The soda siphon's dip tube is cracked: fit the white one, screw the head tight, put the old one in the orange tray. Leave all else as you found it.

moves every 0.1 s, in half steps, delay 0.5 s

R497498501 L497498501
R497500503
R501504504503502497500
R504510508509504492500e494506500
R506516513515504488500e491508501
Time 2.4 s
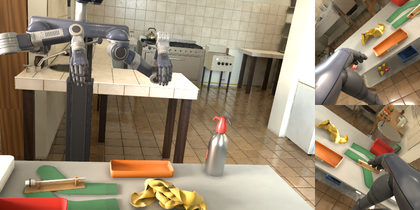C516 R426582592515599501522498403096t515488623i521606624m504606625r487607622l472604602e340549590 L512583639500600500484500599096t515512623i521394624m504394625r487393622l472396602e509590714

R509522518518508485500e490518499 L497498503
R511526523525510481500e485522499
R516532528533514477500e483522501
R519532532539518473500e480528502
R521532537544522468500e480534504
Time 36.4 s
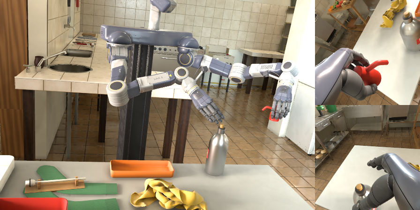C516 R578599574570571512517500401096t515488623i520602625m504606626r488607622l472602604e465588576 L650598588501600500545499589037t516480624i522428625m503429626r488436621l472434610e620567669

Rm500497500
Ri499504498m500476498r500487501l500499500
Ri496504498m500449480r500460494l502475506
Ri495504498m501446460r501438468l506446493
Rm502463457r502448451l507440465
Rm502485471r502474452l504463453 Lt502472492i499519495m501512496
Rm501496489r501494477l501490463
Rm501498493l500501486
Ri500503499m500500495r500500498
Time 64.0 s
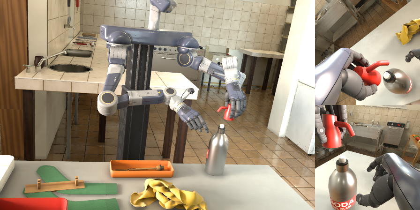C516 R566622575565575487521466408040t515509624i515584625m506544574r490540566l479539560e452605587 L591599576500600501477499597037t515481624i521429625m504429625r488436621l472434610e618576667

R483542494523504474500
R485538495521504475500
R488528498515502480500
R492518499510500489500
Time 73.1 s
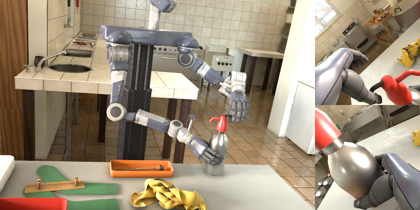C516 R588649575592538507507500400082t516498624i520594625m504596625r487596622l472592608e462624611 L595601562495593463510537592086t516505624i521403626m504404626r487404622l473405607e614592676

L494498582500484500500t503500500e501526549
L526498578500484500500t502502500e504524563
L559500558500484500500e506514559
L577502528502486501500e508502545
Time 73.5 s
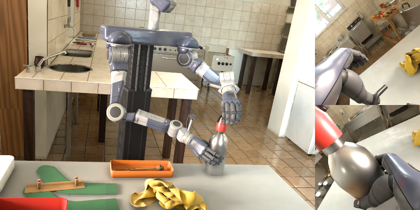C516 R588649575592537507508500400082t515498624i521594625m504596625r487596622l472592608e462624611 L583602555500593463500537593084t512503624i521403626m504404626r487404622l473405607e610593666

L579502491502486501500t499502499e509490511
L569500458501486498500t498502499e508482477
L539498433501486498500e503478446
L509498423501486498500t497500500e493480426
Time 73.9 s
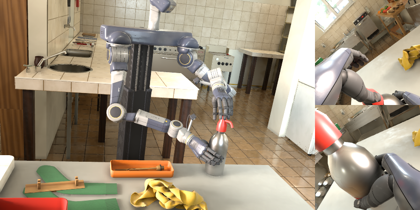C516 R588649575592538507508500400082t515498624i521594625m504596625r487596622l472592608e462624611 L581601570504593463489538592082t516501625i521403626m504404626r487404622l473405607e609599676

L470498431498486499500e484486423
L441500451498486499500t499498501e475494428
L423500485498484499500t501497501e472504446
Rt498530500i500481501m501493500r501495501l500501500 L420498518498484499500e474512466
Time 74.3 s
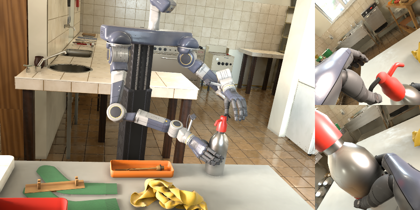C516 R588649575592538507507500400082t515498624i521594625m504596625r487596622l472592608e462624611 L597602570508593464479537591085t517504624i521403626m504404626r487404622l473405607e611598679

L436500552500486500500t503498500e483520494
L464502576501486498500t503500500e494524519
L504500583501484498500e503524541
Rr500496500l500498501 L533500577500484500500t501503500e507520553
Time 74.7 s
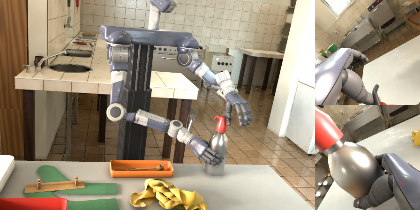C516 R588649575592538507507500400082t516498624i520594625m504596625r487595622l472592608e462624611 L594602556512593465470537588086t512505624i521403626m504404626r487404622l473405607e608594664

L552500553502486501500e509512547
L556500529502486501500t499502499e508506532
L549500510500486500500t498502499e504498512
Rt500530500r501495501 L538500500501486498500
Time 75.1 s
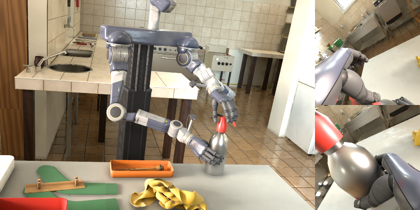C516 R588649575592537507508500400082t515498624i521594625m504596625r488596622l472593608e462624611 L582602564516593466460537584081t515500625i521403626m504404626r487404622l473405607e605598662

L528498497501486498500t497501500
L518494498500486500500t497500500
L509482499500490500500
L503468497t497499500
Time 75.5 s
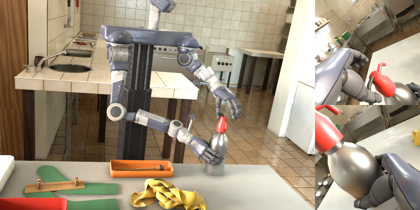C516 R588649575592538507508500400082t515498624i521594625m504596625r487596622l472592608e462624611 L592602576520593468451537579084t517502625i521403626m504404626r487404622l473404607e606602672

L495452496507500504500t498498500
L487444496514500509500t498497500
L470464496520502515500t500498501e504452444
L459492497525502521500e494462447
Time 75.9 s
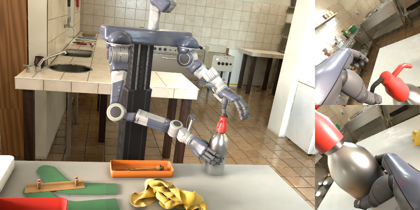C516 R588649575592538507507500400082t515498624i521594625m504596625r488596622l472592608e462624611 L599602576523593471442537573086t516505624i521403626m504404626r487404622l473404607e606601671

L456506498527500522500t501500500
L458506499527500522500t501500500
L469504498520500515500
L479502499512500508500t501500500
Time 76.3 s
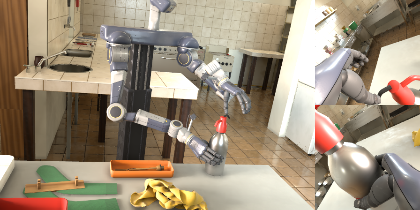C516 R588649575592538507507500400082t515498624i521594625m504596625r488596622l472592608e462624611 L598593575520595476440532573085t514503624i521403626m504404626r487404622l473404607e608594663

L489500501505500504500
hold
hold
L497508503500498500500t500492500i500507500m500508500r500508500l500508503
